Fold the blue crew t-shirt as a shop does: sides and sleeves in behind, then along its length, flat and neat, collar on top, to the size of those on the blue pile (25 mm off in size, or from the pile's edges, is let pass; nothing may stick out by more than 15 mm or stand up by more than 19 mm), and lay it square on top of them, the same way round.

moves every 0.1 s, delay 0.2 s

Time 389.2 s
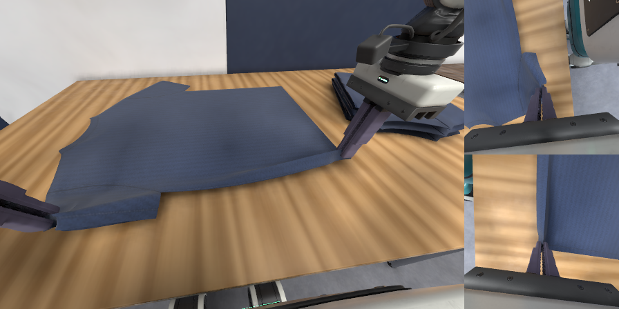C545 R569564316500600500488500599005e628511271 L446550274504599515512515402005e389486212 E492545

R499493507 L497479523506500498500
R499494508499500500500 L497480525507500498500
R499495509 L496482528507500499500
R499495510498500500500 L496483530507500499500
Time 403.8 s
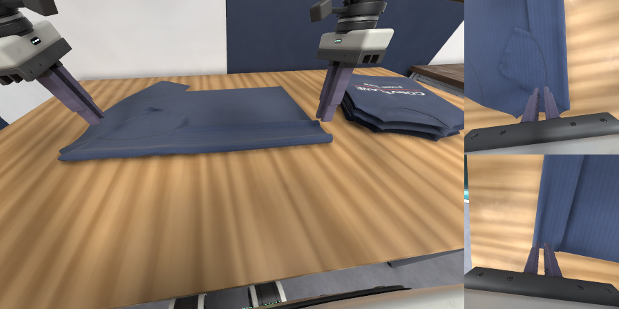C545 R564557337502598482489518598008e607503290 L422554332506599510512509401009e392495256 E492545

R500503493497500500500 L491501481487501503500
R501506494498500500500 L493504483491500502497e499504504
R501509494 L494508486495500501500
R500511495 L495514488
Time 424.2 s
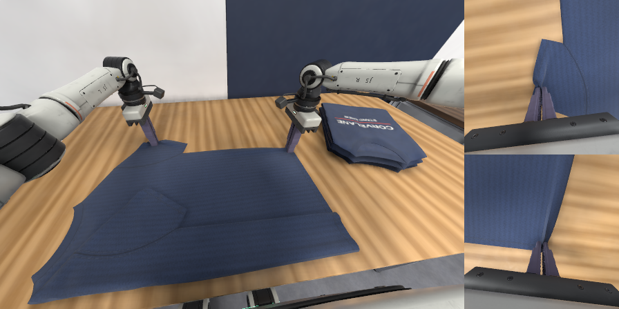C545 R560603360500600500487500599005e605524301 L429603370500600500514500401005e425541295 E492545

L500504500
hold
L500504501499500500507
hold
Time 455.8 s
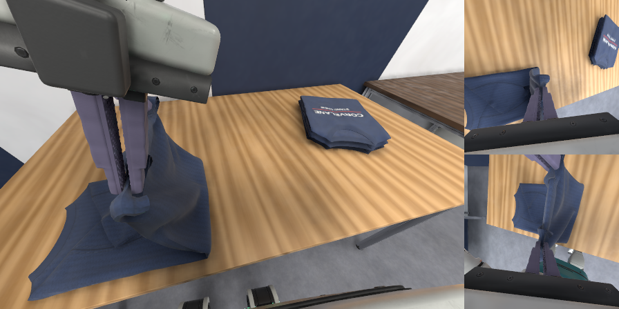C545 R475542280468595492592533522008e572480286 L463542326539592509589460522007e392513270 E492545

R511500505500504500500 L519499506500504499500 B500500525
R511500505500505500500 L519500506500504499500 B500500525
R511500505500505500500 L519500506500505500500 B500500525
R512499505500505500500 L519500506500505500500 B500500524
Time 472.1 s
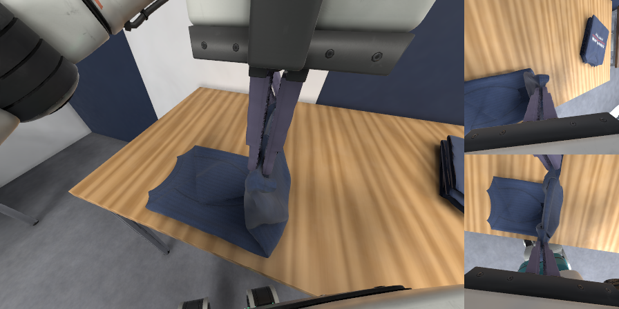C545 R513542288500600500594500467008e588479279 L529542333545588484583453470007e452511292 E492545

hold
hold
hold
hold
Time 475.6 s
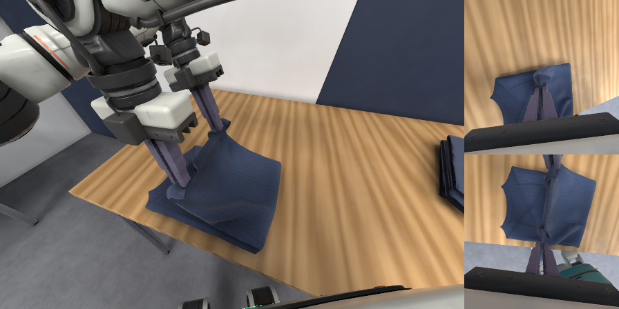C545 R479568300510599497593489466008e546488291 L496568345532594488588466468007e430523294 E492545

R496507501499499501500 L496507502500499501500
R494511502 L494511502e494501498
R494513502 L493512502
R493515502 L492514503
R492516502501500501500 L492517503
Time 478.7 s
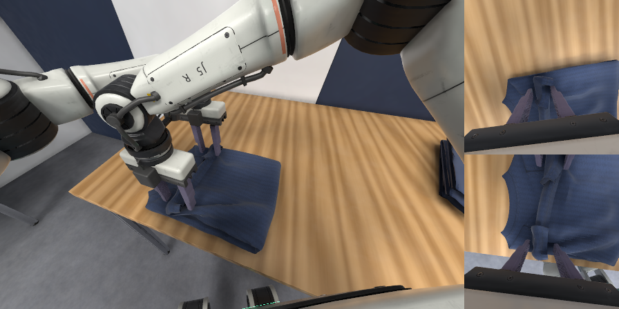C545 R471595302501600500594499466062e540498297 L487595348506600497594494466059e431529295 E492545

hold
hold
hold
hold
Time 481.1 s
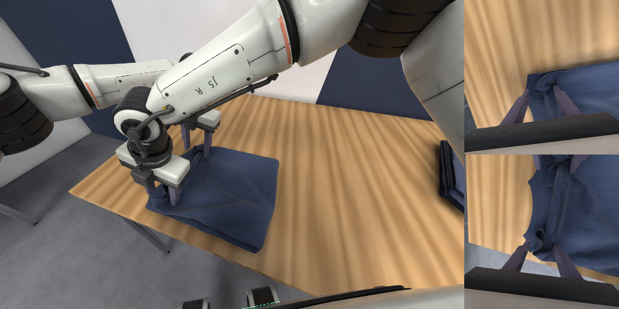C545 R456596308475596509591527468062e541499298 L472597352482598507592519467062e431526295 E492545

R481499506502500505500 L481500507501500502500
R480499506502500506500 L481500507501500502500
R480499507502500506500 L480500507501500502500
R482499507502500505500 L482500506501500502500
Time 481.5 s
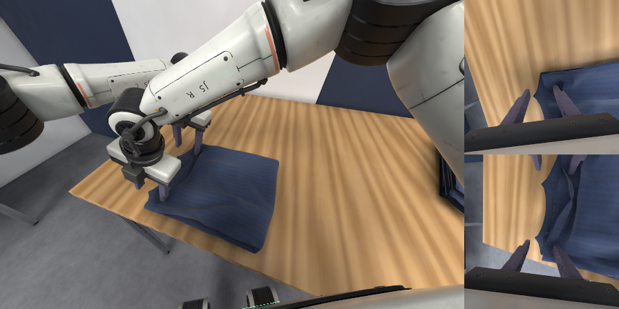C545 R448596311467594511588535469062e538501298 L464597356478597508592523467062e428526294 E492545

R484499505502500505500 L484500505501500502500
R486498505502500505500 L487499504501500502500
R490497504502500504500 L490498504500500502500
R492495503501500503500 L492496503
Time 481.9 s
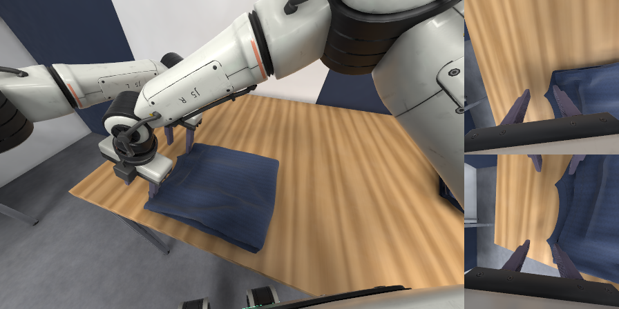C545 R441595314460591514586542470062e536503298 L457597358476597509591526468062e426526294 E492545

R494491502501500502500 L494493502
R494487501500500502500 L495489502
R495485501 L496485501
R497485502501500501500 L497484501
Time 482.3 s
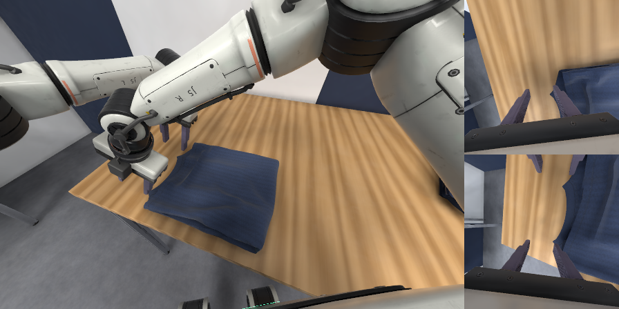C545 R438591315457589515584546471062e536502298 L454594359475596509591527467062e425524293 E492545

R498484501501500501500 L497484501
R499486500500500501500 L499486501
R500492501 L500492500
hold
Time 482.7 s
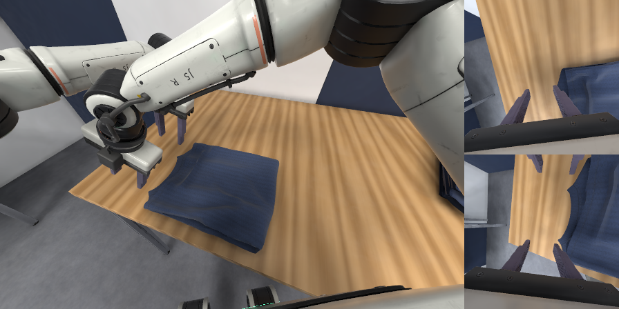C545 R437585315456588516583547471062e537500297 L452587360475596509591527468062e425521293 E492545

R499500500
hold
hold
hold
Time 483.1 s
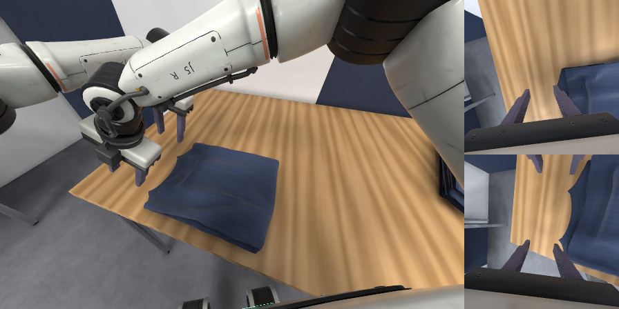C545 R436584316456588516583547471062e537500297 L452586359475596509591527468062e425521293 E492545

R510498496501497499497 L494498501500500499500
R521496492503494498497 L489496502500500498500
R524494491503493497500 L487495502499500497500
R525495491502493497500 L487495502499500497500
R525496492502492497500 L486496502499500497500
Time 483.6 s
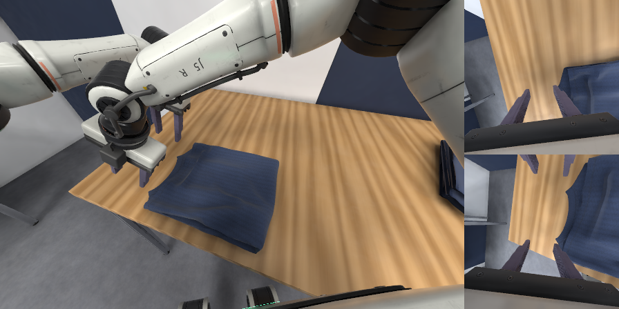C545 R442583313456588516586547477062e543496297 L449585360477597509591525467062e423521292 E492545

R525495493503492496500 L486495501499500497500
R525495493503492496500 L487495500499500497500
R525495493503492497500 L487496499499500497500
R526496494503492496500 L488496499499500497500
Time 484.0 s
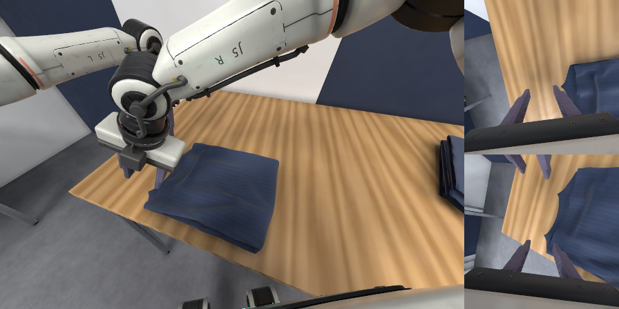C545 R453581310459590515590543489059e552492297 L443583361481598507592520467062e419521290 E492545

R525495495503491496500 L488496499499500497500
R524495495503491496500 L489497497498500496500
R524497496503491496500 L490498496498500496500
R523497497503491496500e518496497 L492498495499500497500
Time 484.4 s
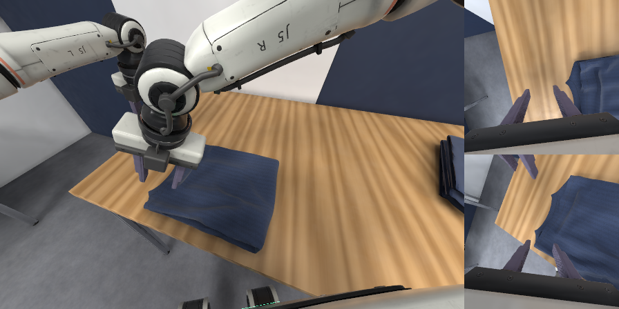C545 R464578307461591514592539504059e562490296 L438581360486599505593515467062e415521289 E492545

R522497498503491496500 L494499493499500497500
R521497499503491496500 L495499491499499497500
R519498500503490496500 L496500491
R517499501504489495500 L496500490499500499500
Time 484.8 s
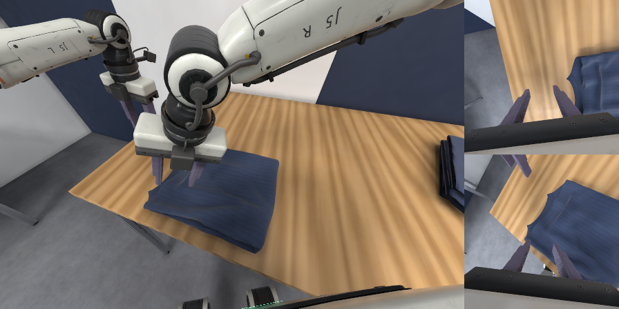C545 R475577306465593513593533519059e570489295 L434580358492600503594509467062e410521286 E492545

R516500502504488495500 L495500488499500498500
R515500503503486496500 L494500487
R515500505503484496500 L494500486499500499500
R516500508503483495500 L495500485499500498500
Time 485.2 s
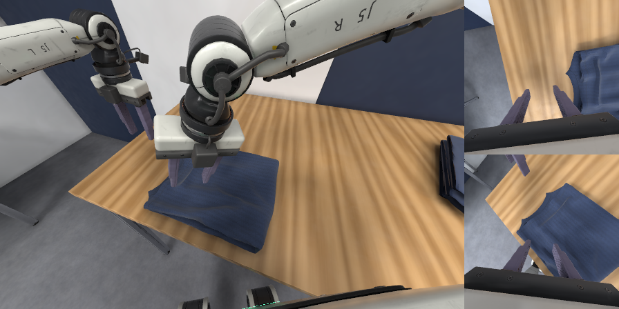C545 R482576306469594513590525537059e576491296 L432580353494600502594506467062e404521283 E492545

R516501510503483495500 L494500484499500498500
R516500511503483495500 L493500484499500498500
R516500513503483495500 L494500484
R516500514503483495500 L494500485499500499500e488497488
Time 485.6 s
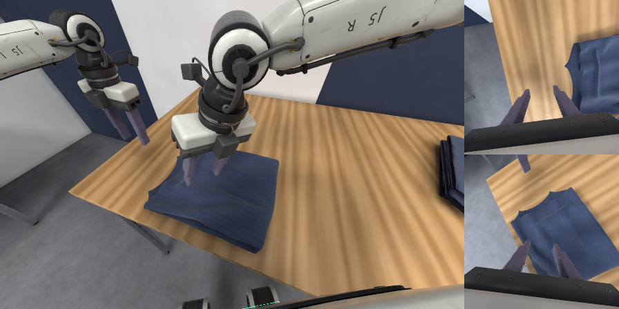C545 R489577310472596509578517560059e582496298 L430580346496600502594504467062e397521278 E492545

R515500514503482495500 L494500485499500498500
R514500515503482495500 L494500485
R513500516503482495500 L494500486499500499500
R512500515504482496500 L496500486500500499500
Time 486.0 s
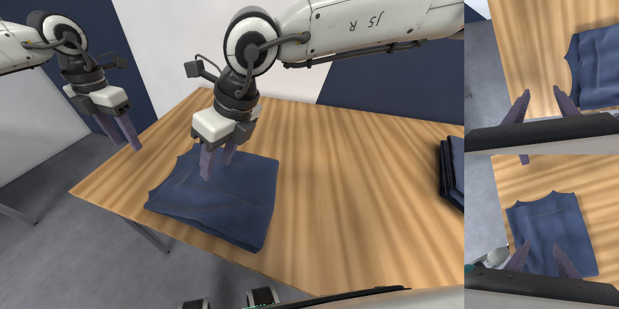C545 R496577316477597507560508580059e585500300 L427580339499600501594501467062e391521272 E492545

R510501514504484496500 L498500486
R506500508502490497500 L499500491
R501500503 L500501497
hold
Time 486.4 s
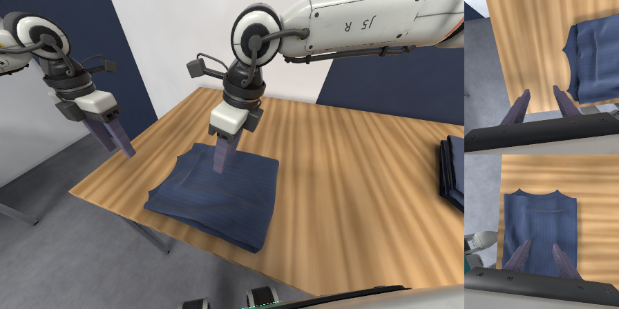C545 R501577322482598506539501592059e586503301 L425580333500600501594501467062e387522268 E492545

R500500500
R500500501500499500500 L500500499
R502500506501492498500e498499500 L501500492
R504500511503485496500 L503500484500501499500
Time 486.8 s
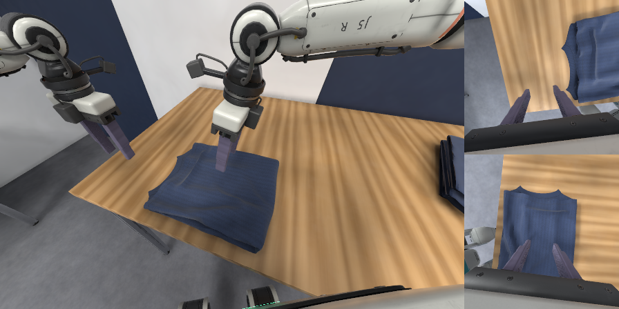C545 R501577323482598506537501593059e586503301 L425581333500600501594500467062e387522268 E492545

R504500514503482496500 L504501481
R503502516501482497500 L506502481
R502503518501482497500 L508503482501500500500
R500503518501482497500 L509503483
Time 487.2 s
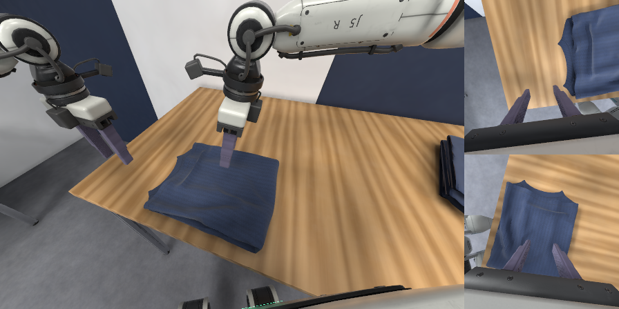C545 R503577328486599506515497599059e584505303 L427581326501600501594500466062e384522263 E492545

R499503517502482498500 L510502484
R498505517502482498500 L510502487500500499500
R497505517501482497500 L511502490
R495505516501483497500 L511503492
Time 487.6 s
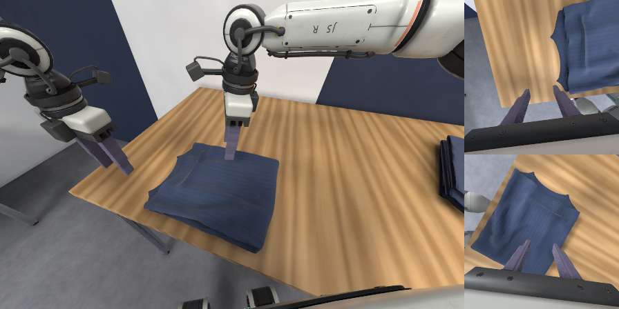C545 R503578336488599504487495599059e580509306 L431582319501600503594500466062e381523260 E492545

R495505515502483497500 L512504494
R494505513502483498500 L512504494500500500500
R493505511501483498500 L512504494
R492506510501483497500 L512504495
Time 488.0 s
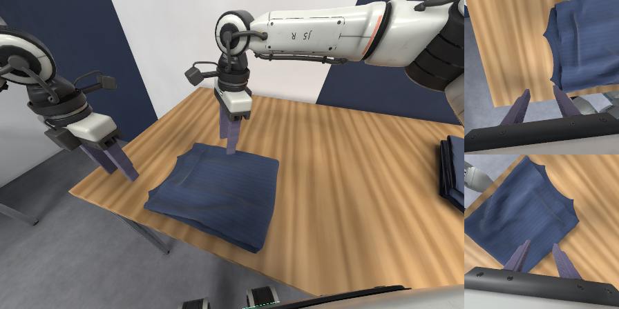C545 R501580342492600502461495592059e573512308 L436583315501600503594500466062e382523261 E492545

R491505508501484498500 L512504495
R491505505501486499500 L512504495e503495503
R491505505501488499500 L513504495e503497504
R490506505500489499500 L513505495e503500505
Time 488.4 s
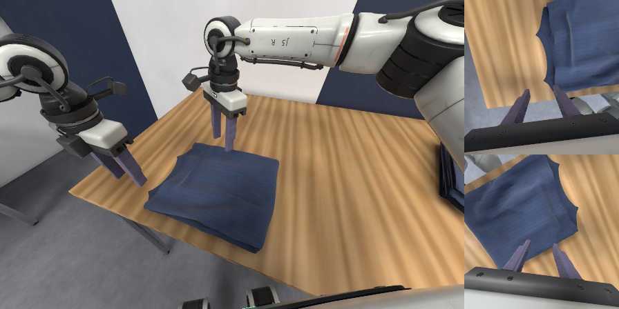C545 R497583346495600501439496579059e566515310 L441585313501600503594500466062e383522263 E492545

R489507504499489499500 L512506495
R489507504499489500500 L512505495
R489506505500489500500 L512505495
R489507505500490499500 L512505495
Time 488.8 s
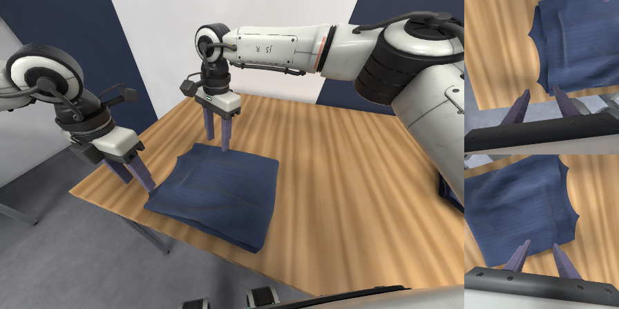C545 R493586348496600500426497567059e560519310 L447588310501600503594500466062e385522265 E492545

R488507505500490499500 L511506495
R488507505500490500500 L511506495
R488507505500491500500 L512505495
R489507505500491500500 L512505495
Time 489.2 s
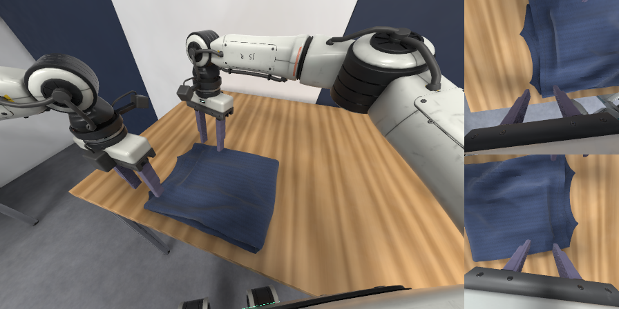C545 R488589351497600499416498554059e552522310 L452590308501600503594500466062e387523268 E492545

R489507505500491499500 L511506495
R488507505500491499500 L511506495
R488507505500492500500 L511505495
R490507505499493500500 L510504496
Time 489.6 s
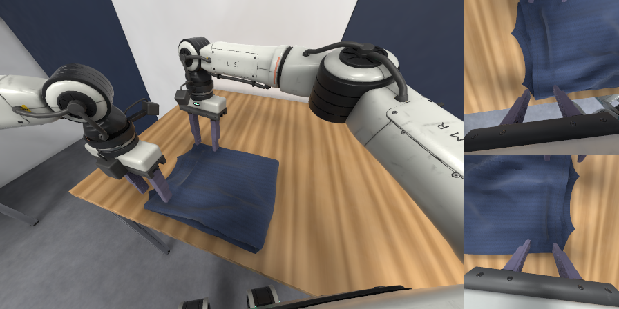C545 R482592353498600498409499542059e542526309 L457593306501600503594500466062e389523271 E492545

R494504503500495500500 L506503498
hold
hold
hold
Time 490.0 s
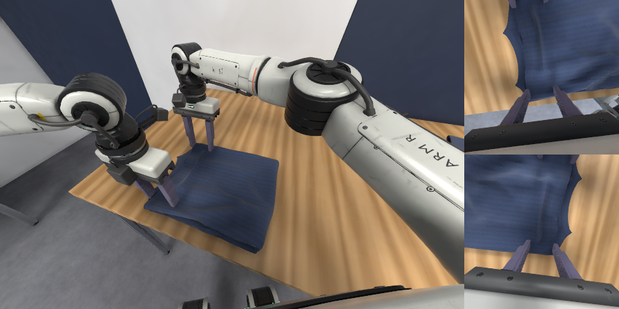C545 R479594354498600497406500533059e537528307 L460594304501600503594500466062e391523273 E492545

hold
R500504500 L500504500
R500509500 L500509500
R501512500 L500512500
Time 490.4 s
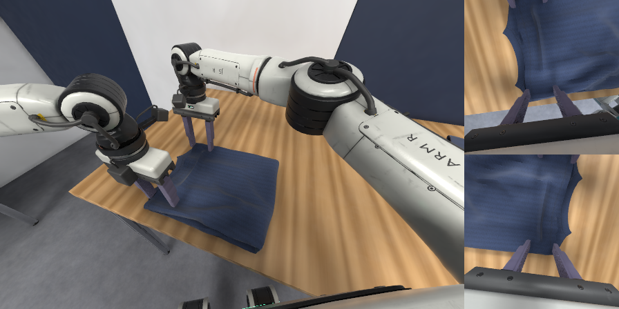C545 R479594354498600497406499533059e537528307 L460594305501600503594500466062e391524273 E492545

R501511500 L500511500
R500510500 L500510500500500500497
R500507499 L500510500
R500505499 L500511500
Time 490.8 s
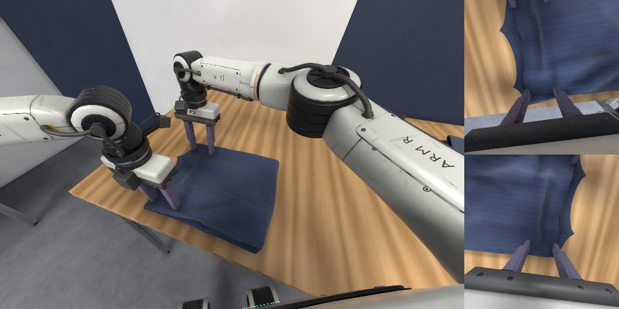C545 R479599354498600497406499533059e538530308 L460599305501600503594500466062e391526273 E492545

R500505500 L500511500
R500507500 L500509500
R500506500 L499509500500500500500
L499507500
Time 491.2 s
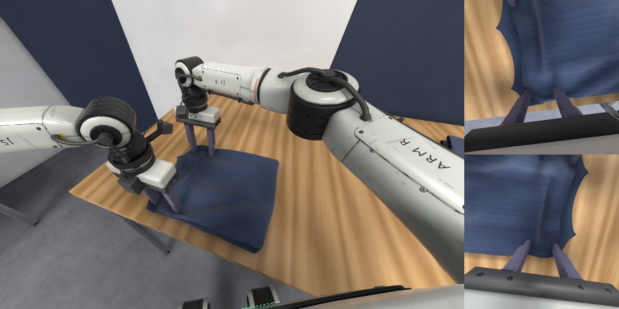C545 R479602354498600497406499533059e538532308 L460602305501600503594500466059e391527274 E492545

R500504500 L499505500
L499505500
L500504500
hold
L499504500
hold
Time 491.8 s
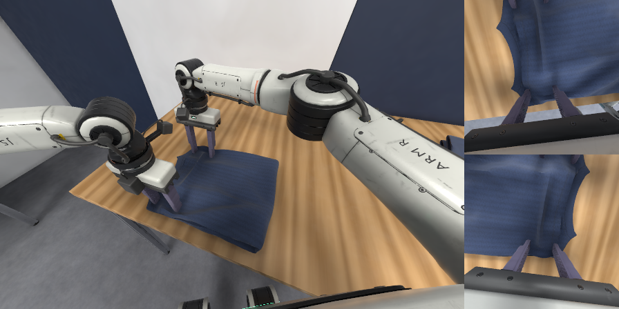C545 R479602354498600498406499533059e538532309 L460602305501600503594500466059e391527274 E492545

hold
R500504500499500500497 L500504500500500500497
hold
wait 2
R500503500500500500497 L499504500500500500497
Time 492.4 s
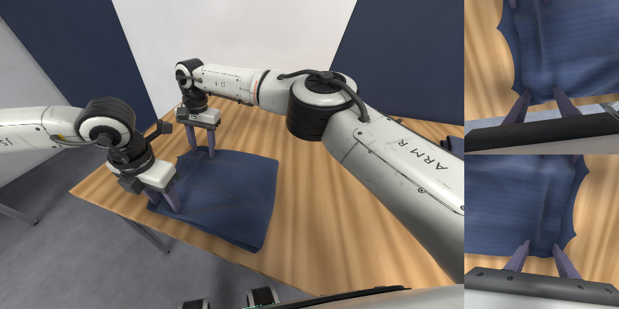C545 R479602354498600497406499533056e538532308 L461602305501600503594500466056e391527274 E492545

hold
R499504500500500500497 L499504500499500500497
hold
R499504500499500500497 L500504499500500500497
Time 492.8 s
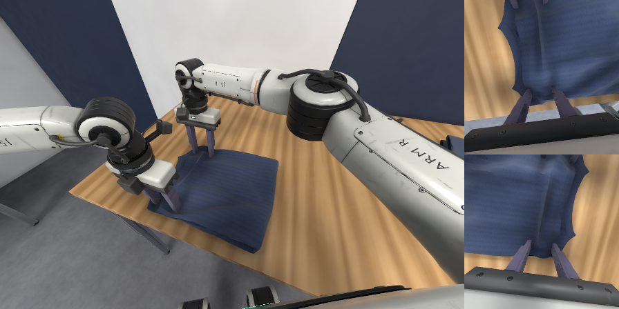C545 R479602354499600498406500533051e538532308 L460602305502600503594500466051e390527274 E492545

hold
R500504500500500500497 L499504500500500500497
hold
R500504500499500500497 L499504500499500500497
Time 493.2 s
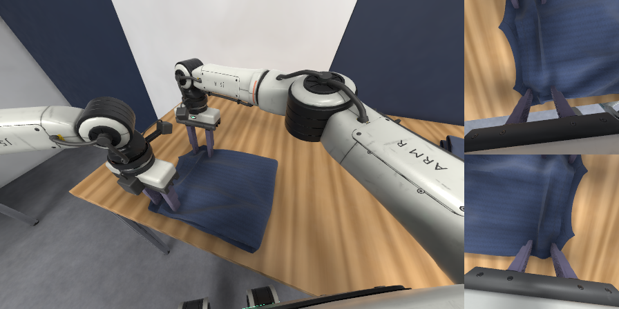C545 R479602354499600497406500534046e538532308 L461602305502600504594500466047e390527274 E492545

hold
R499504500500500500497 L500504499500500500497
hold
R500504500500500500497 L499504500499500500497
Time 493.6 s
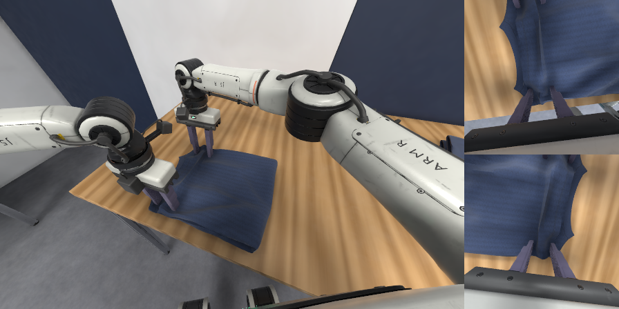C545 R479602354499600497406500534042e538532308 L461602305502600504594500466042e390527274 E492545

hold
R500504500499500500497 L499504499500500500497
hold
R499504500500500500497 L500504500499500500497
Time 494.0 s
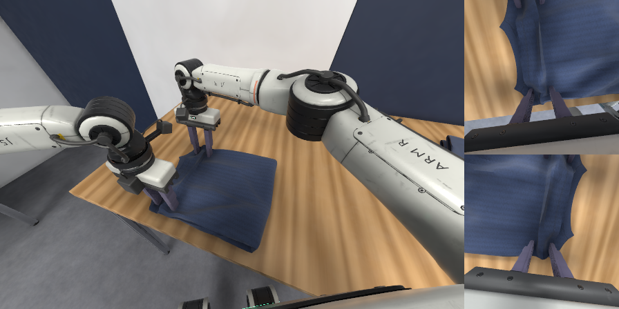C545 R479602354499600497406500534038e538532308 L460602305502600504594500466038e390527273 E492545

hold
R500505500499500500497 L499504499500500500497
L499504499500500500500
R500505500500500500497 L499504500499500500497
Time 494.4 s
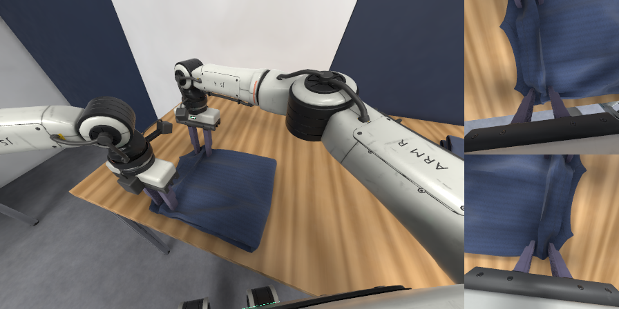C545 R479602354499600497406500534034e538532308 L460602305502600504594500466034e390527273 E492545

hold
R500504500499500500497 L500504499500500500497
hold
R500505500500500500497 L499505500499500500497
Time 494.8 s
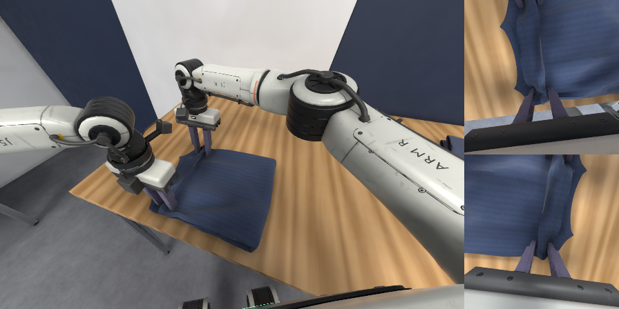C545 R479602354499600497406500534030e538532308 L460602305502600504594500466030e390528273 E492545

hold
R500505500499500500497 L500504499499500501497
hold
R499504500500500500497 L499504500500500500497
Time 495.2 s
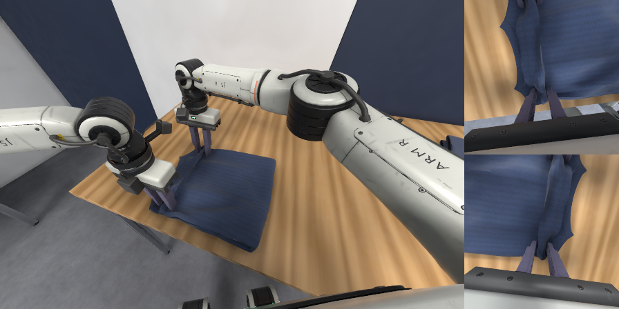C545 R480602354498600497406500534027e538532308 L460602305501600503594500466026e391527274 E492545

L499504500
R500505500499500500497 L499504499500500500497
hold
R500504500 L500504500499500500497
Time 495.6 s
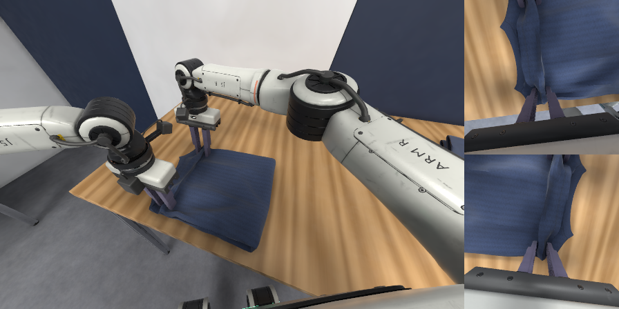C545 R479602354498600497406499534024e538532308 L460602305501600504594500466022e390527274 E492545

hold
R500505500500500500497 L499504499499500500497
hold
L499504500500500500497
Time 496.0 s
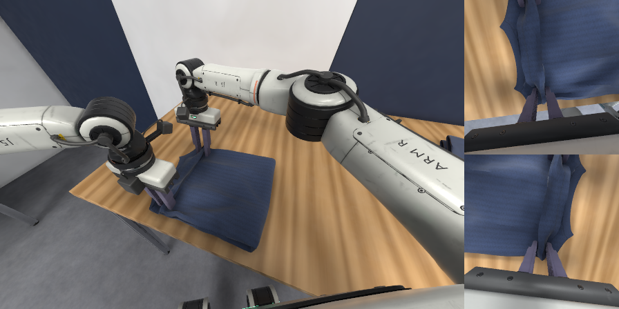C545 R479602354498600497406499534023e538532309 L460602305501600503594500466018e391527274 E492545

hold
R500504500 L499505499499500500497
hold
L500504499
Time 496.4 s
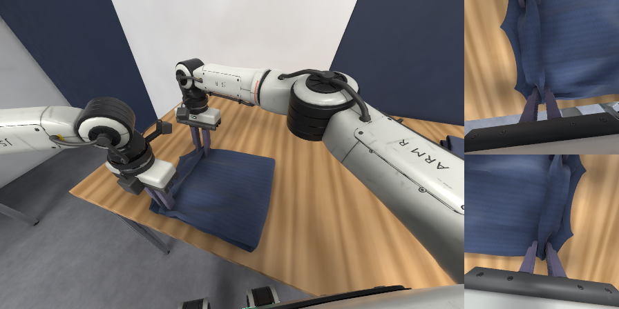C545 R479602354498600497406499534022e538532309 L460602305502600504594500466015e390528274 E492545

R499505500500500500497
L499504500500500500497
hold
R500504500
L500504499499500500497
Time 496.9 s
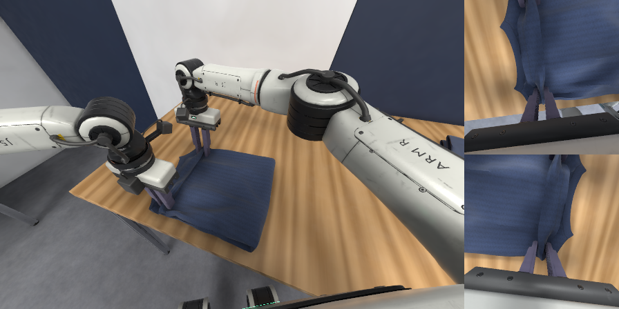C545 R479602354498600498406499534022e539532309 L460602305502600504594500466013e390528273 E492545

hold
hold
hold
hold
